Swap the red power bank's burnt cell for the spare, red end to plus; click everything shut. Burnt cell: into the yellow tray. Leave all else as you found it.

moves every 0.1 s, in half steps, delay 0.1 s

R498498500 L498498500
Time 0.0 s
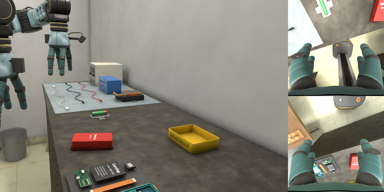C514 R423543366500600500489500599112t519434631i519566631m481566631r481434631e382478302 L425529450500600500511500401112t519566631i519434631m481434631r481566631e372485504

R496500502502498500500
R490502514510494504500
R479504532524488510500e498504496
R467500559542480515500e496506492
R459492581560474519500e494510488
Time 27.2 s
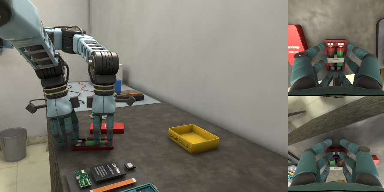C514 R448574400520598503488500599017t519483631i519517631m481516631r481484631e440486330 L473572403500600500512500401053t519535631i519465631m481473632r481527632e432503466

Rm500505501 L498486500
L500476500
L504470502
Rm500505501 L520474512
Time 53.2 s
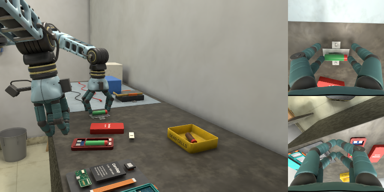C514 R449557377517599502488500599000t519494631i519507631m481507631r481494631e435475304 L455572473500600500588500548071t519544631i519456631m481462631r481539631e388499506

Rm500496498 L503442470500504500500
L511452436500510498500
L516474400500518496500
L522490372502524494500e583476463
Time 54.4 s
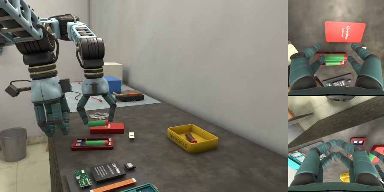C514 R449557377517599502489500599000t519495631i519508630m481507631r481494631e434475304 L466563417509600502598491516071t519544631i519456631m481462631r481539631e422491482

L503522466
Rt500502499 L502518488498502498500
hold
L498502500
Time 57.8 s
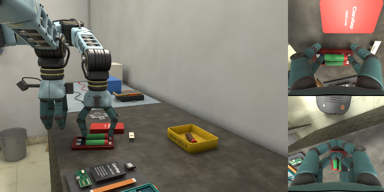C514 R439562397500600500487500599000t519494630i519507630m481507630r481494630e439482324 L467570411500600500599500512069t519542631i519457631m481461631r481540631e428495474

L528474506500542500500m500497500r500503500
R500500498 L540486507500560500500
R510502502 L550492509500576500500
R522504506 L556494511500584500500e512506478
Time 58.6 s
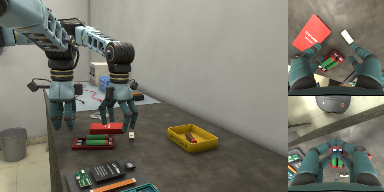C514 R446563399500600500487500599000t519494630i519507630m481507630r481494630e440484326 L484566415499600500577501436068t519542631i519457631m481458631r481542631e431495469

R562508521e502522526 L550496509500582498500
R572508523e501522536 L542498507500574498500
R576512525 L538504505500564498500
R570514523 L538508501500556498500
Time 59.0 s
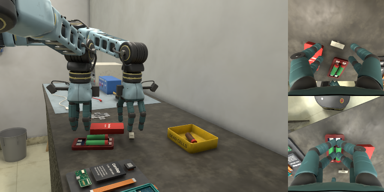C514 R458565403499600500487500599000t519494630i519507630m481507630r481494630e440488331 L493565417499600500537500407068t519542631i519457631m481458631r481542631e433497464

R548524515 L530510499500542498500
R526530508 L520508498500528498500
R508530502 L508504498500516498500
R502526498 L500502498
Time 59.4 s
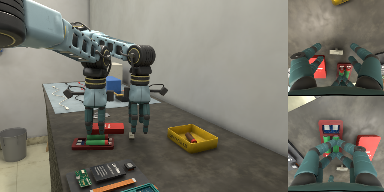C514 R466569406500600500487500599000t519494630i519507630m481507630r481494630e440493337 L498567417499600500514500401068t519542631i519457631m481458631r481542631e435500459

R498520498
R498522498t500505498i500493497m500492497r500507497
Ri500492497r500508497
Rt500506498
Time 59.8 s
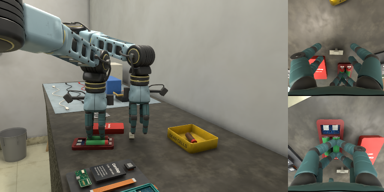C514 R466572406501600500487500599000t519494630i519507630m481507630r481494630e440495337 L498567417500600500512500401068t519542631i519457631m481458631r481542631e435500458

Rm500491497
Ri500491497
Rr500509497
R498510498t500505498m500492497r500508497 L500500500
R498500498t500507498m500490497r500509497 L500510498
R498488498 L500520498502502500500
R490472496e500480496 L498528496502504500500
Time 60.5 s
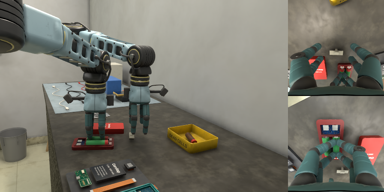C514 R466572406500600500487500599000t519494631i519507630m481507631r481494631e440495337 L498568417500600500512500401068t519542631i519457631m481458631r481542631e435501458

R478460492i500491497m500490496r500509496e500470488 L496530496502506498500
R450462485t500507497i500489496m500489495r500511495e500462474 L494526496500504498500
R424474479t500508497i500488495m500488495r500512495 L496520498
R408482474t500509496i500487494m500487494r500513494 L498512498
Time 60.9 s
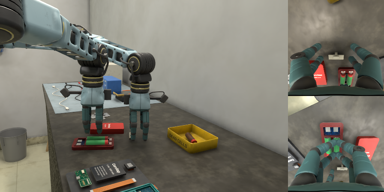C514 R463567405500600500487500599000t519495631i519507631m481506631r481494631e440490335 L498573416500600501509501400068t519542631i519457631m481458631r481542631e435503457

R404484474i500486493m500486493r500514493
R420488477t500510495i500484492m500485492r500516492
R442490483t500508496i500487494m500488494r500513494e498484484
R468494491t500502499i500495498m500496498r500505498e498488494
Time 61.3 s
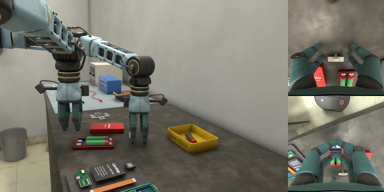C514 R447564401501600500487500599000t519496631i519507631m481505631r481494631e440485328 L499575416500600500509500400068t519542631i519457631m481458631r481542631e435504457

Ri500496498r500504498
hold
hold
Lm500507500r500492500
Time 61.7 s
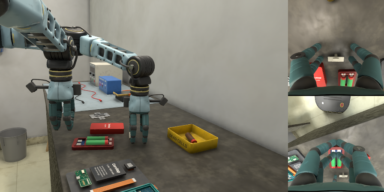C514 R444563400501600500487500599000t519495631i519507631m481506631r481494631e440483327 L499575416500600500509500400068t519542631i519457631m481458631r481542631e435504457

Lm500509500
Rt500502499i500496498m500496498r500504498 Lr500492500
Lm500507500r500493500
Lm500507500r500494500
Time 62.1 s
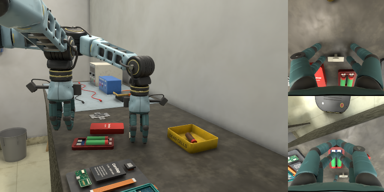C514 R444563400500600500487500599000t519495631i519507631m481506631r481494631e440483327 L499575416500600500509500400068t519542631i519457631m481465631r481535631e435504457

Rt500502498 Lm500506500r500494500
Rm500496498r500504498 Lm500506500r500494500
Lm500506500r500494500
Lr500495501
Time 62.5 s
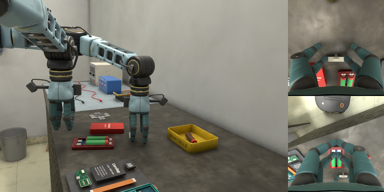C514 R444563400500600500487500599000t519494630i519507631m481506631r481494631e440483327 L499575416500600500509500400068t519542631i519457631m481471631r481529631e435504457

Lm500506500r500495501
Lm500506500r500494500
Lr500493499
Rr500503498 Lr500493499
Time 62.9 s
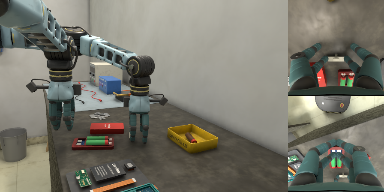C514 R444563400500600500487500599000t519494630i519507631m481506631r481494631e440483327 L499575416500600500509500400068t519542631i519457631m481472632r481529632e435504457

Ri500497498 L498498500m500506499
Rm500497498 L498488500
L498478500
L494460496
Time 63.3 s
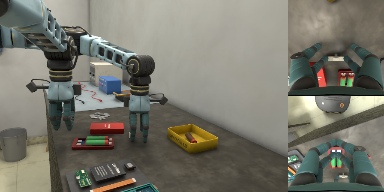C514 R444563400500600500487500599000t519494630i519507630m481506631r481493630e440483327 L499574416500600500509500400068t519542631i519457631m481472632r481528632e435503457

L484452492
L460462481
L431478469500498500500
L411494457500496502500
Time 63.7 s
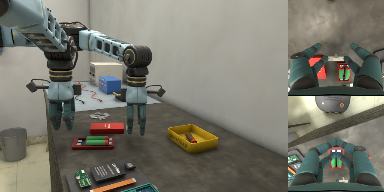C514 R444563400500600500487500599000t519494630i519507630m481507630r481493630e440483327 L495567414501600500509500400068t519542631i519457631m481472632r481528632e434500460

L401498454500494502500
L407500456
L419502461500496502500
L446506473e500494500
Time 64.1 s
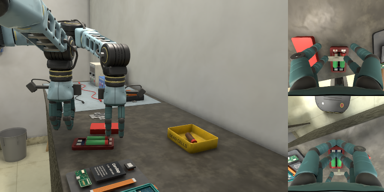C514 R444563400500600500487500599000t519494630i519507630m481507630r481493630e440483327 L479567407501600500512500401068t519542631i519457631m481472632r481528632e432497465

Ri500497499 L466510483
L484508490
hold
hold
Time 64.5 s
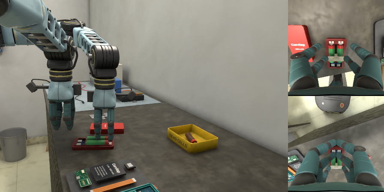C514 R444563400500600500487500599000t519494630i519508630m481507630r481493630e440483327 L473568404500600500513500401068t519542631i519457631m481472632r481528632e432496466

L498500500
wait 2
L500504500
L500508500
L500512500
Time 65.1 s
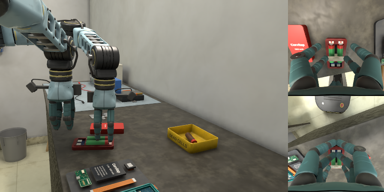C514 R444563400500600500487500599000t519494630i519508630m481507630r481493630e440483327 L473569404500600500513500401068t519542631i519457631m481472632r481528632e432497466

L500514500
L498514500
L498512500
hold
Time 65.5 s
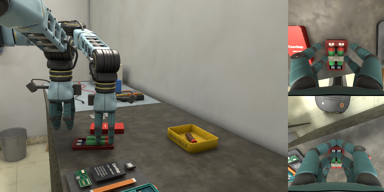C514 R444563400500600500487500599000t519494630i519508630m481507630r481493630e440483327 L474571404500600500513500401068t519542631i519457631m481472632r481528632e432498466

L498504498
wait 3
Lm500503500r500497500
Lm500501500r500501500
Lt500502500i500498500m500498500r500502500
Lt500505500i500495500m500496500r500504500
Lt500505500m500488499r500511499
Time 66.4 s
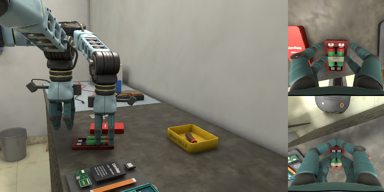C514 R444563400500600500487500599000t519494630i519508630m481507630r481493630e440483327 L474572404500600500513500401069t519542631i519457631m481471633r481529633e432498465

L498498500t500501500i500499500m500485499r500515499
Lt500497500i500503500m500489499r500511499
hold
L498492498
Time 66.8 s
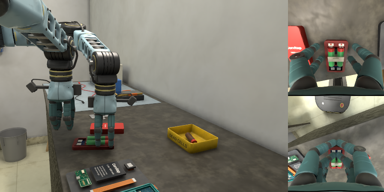C514 R444563400500600500487500599000t519494630i519508630m481507630r481493630e440483327 L474572404500600500513500401074t519545631i519454631m481458632r481541632e432498466

L498480498
L498468510
L499462534
R504500500 L499464568
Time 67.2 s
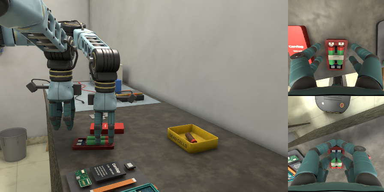C514 R444563400500600500487500599000t519494630i519508630m481507630r481493630e440483327 L474570404500600500513500401070t519543631i519457631m481456631r481543631e432497466

R514502502 L500474600
R532504503 L498486610m500501500
R550504507500502500500 L494496600
R562506507 L489504574500498500500
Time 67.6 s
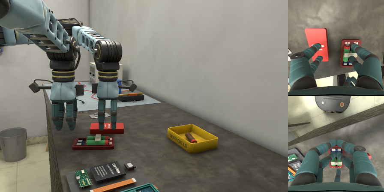C514 R446564400500600500487500599000t519494630i519508630m481507630r481493630e440484328 L474565419500600500513500401070t519543631i519457631m481456631r481543631e426495478

R568506507500502500500 L485512548
R564510503 L486512526
R554516503 L490508510
R540522501
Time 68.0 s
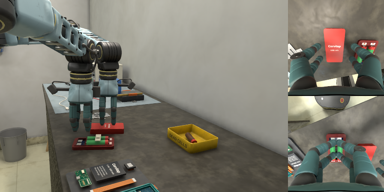C514 R458565402499600500488500599000t519494630i519508630m481507630r481493630e440489330 L472566430500600499513499401070t519543631i519457631m481457631r481543631e420496485

R522522502e500516514
R508520500e500510512 L498498498
R502516498e500506508
R500514498
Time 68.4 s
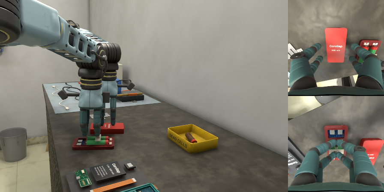C514 R464569402499600500488500599000t519494630i519508630m481507630r481493630e441492333 L471567431500600500513500401070t519543631i519457631m481457631r481543631e420496486

R498516498
R498520498
R498524496
R500524496
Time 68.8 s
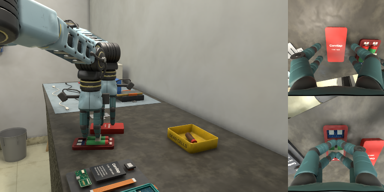C514 R464570403501600500488500599000t519494630i519508630m481505629r481492630e441492333 L471567431500600500513500401070t519543631i519457631m481457631r481543631e420496486

R500524496
R500522496r500505499
Ri500496499
hold
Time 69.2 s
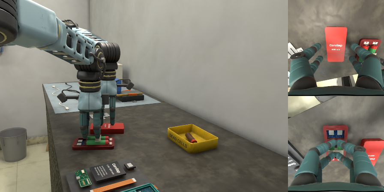C514 R464570403502600500488500599000t519494630i519508630m481505628r481492630e441492333 L471567431500600500513500401070t519543631i519457631m481457631r481543631e420496485

hold
Rm500497501r500506499
hold
L504500498
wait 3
R500510494i500497498 L502504500
R498496494498500506500t500502499 L502510500
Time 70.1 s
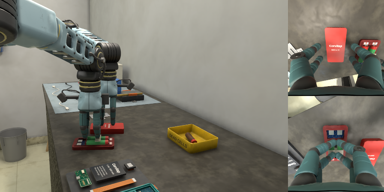C514 R464570403502600500488500599000t519494630i519507631m481505629r481492630e441492333 L471567431500600500513500401070t519543631i519457631m481457631r481543631e420497485

R484484490m500497500 L502518500500502500500
R460472485498500506500 L500522500
R424468477e497464468 L496520498
R396470472e495458464 L494518498e506502494
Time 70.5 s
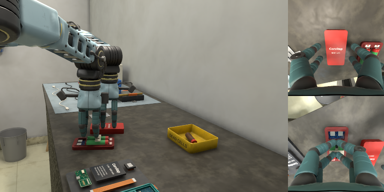C514 R462568402499600500488500599000t519494630i519508630m481506630r481493631e441491331 L472570431500600500513500401070t519543631i519457631m481457631r481543631e420498485

R383476470e493458464 L494518498
R387480470 L498516498
R412486477i500497499 L498516498
R438492483 L500512498
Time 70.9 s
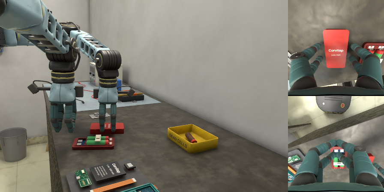C514 R443564397499600500488500599000t519494630i519508630m481506630r481493631e440483325 L472573431500600500513500401070t519543631i519457631m481457631r481543631e421498485

R466496491
L498502500
hold
hold
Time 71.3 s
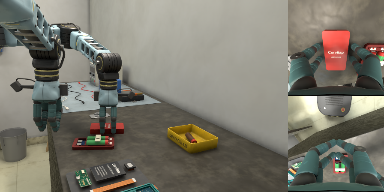C514 R435563395498600499488500599000t519494630i519508630m481506630r481493631e439481323 L472575431500600500513500401070t519543631i519457631m481457631r481543631e421499485

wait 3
Rm500497499 L496498498
L496498496
Rr500504498
hold
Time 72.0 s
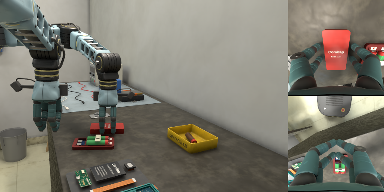C514 R435563395498600499488501599000t519494630i519508630m481506630r481493631e439482323 L472575431500600500512500401070t519543631i519457631m481457631r481543631e421499485

hold
Rt500501500m500497499 Lt500495500i500506500m500505500r500495500
Rt500491502i500507501m500507501r500494501 Lt500489500i500512500m500511500r500489500
Rt500473503i500525503m500526503r500475502 Lt500489500i500512500m500511500r500489500
Rt500463501i500536501m500537501r500464501 Lt500490500i500511500m500511500r500489500
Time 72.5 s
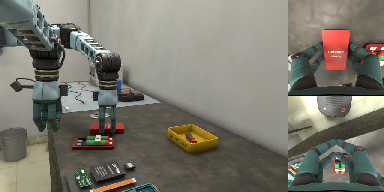C514 R435563395498600499488501599000t519493631i519508630m481507631r481492631e439482323 L472575431500600500513500401061t519538631i519461631m481461632r481540632e421499485

Rt500470499i500531500m500532499r500468499 Lt500499499i500502499m500501499r500499499
Rt500484498i500518498r500481498 Lt500485497i500524495m500523495r500478495
Lt500471490i500544482m500543482r500457483
Rt500499499m500503499 Lt500461484i500555470m500555470r500446471
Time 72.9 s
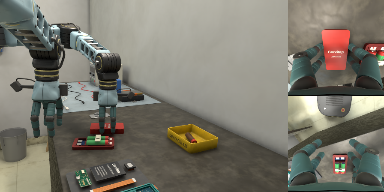C514 R435563395498600499488501599069t519457632i519542632m481541632r481458632e439482323 L472575431500600500513500401053t519534631i519465631m481465631r481535631e421499485

hold
Rt500501500 Lt500463485
Rm500499500r500501500
Ri500499500
L498496498
L498488498
L498474498
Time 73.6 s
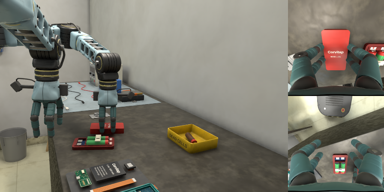C514 R435563395498600499488501599071t519457631i519544631m481544631r481456631e439482323 L472575431500600500513500401051t519533630i519466631m481466631r481533631e421499485

L498454496
L496442488
L489450460
L483468428
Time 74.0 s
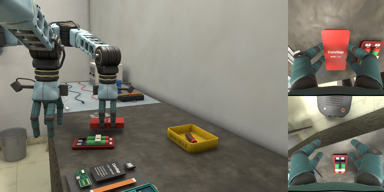C514 R435563395498600499488501599071t519457631i519543631m481544631r481456631e439482323 L471568430501600500513500401051t519533630i519466631m481466631r481533631e420496485

L478488404502502502500
L476496394
L476498398
L477500412e531496443
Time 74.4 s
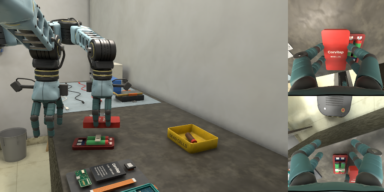C514 R435563395498600499488501599071t519457631i519543631m481544631r481456631e439482323 L469564416500600501512501401051t519533630i519466631m481466631r481533631e426495477

L481506438
L489512464
L494512484
hold
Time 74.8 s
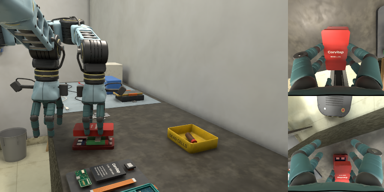C514 R435563395498600499488501599071t519457631i519543631m481544631r481456631e439481324 L466565403500600501512501401051t519533630i519466631m481466631r481533631e431495469

hold
hold
L500506498498496498500
L500514498498494498500
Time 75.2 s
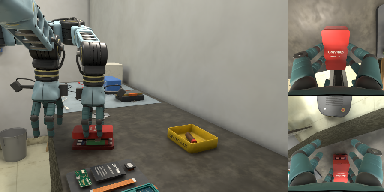C514 R435563395498600499488501599071t519457631i519543631m481544631r481456631e439481323 L466566403500600500512500401051t519533630i519466631m481466631r481533631e431495469

L500520500
L498524500
L498522500
L498518498
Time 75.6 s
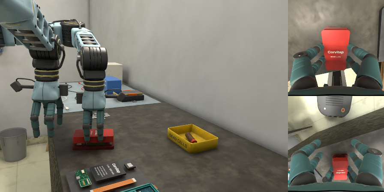C514 R435563395498600499488501599071t519457631i519543631m481544631r481456631e439481323 L466570403500600500514500401051t519533630i519466631m481466631r481533631e431497469

L498510498
L498504498500502500500
L498502500500506500500
L498502500500510500500
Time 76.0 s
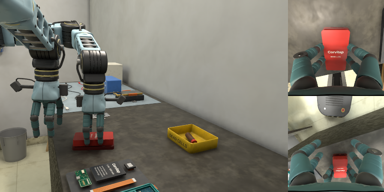C514 R435563395498600499488501599071t519457631i519543631m481544631r481456631e439481323 L466572403500600500514500401050t519532630i519466631m481466631r481533631e431498468

L498504500500510500500
hold
L498508500500504500500
L498512500
